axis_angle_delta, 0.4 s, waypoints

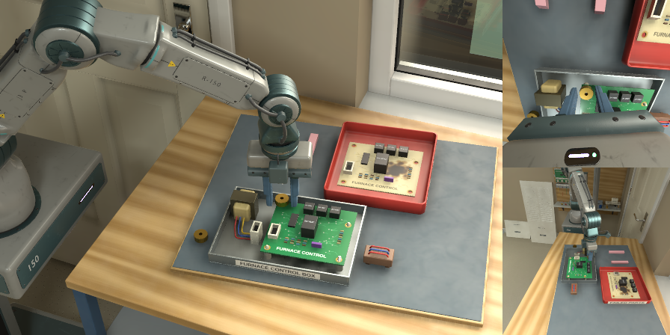R 593 151 55, 1 0 -100, 96 27 0, 34. Base. Camera 1000 -872 1122, -31 68 -67, 93 37 -5

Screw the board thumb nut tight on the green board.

position: 0.0 0.0 0.0; rotation: 0.00 0.01 1.00 50.4
base: 0.0 0.0 0.0
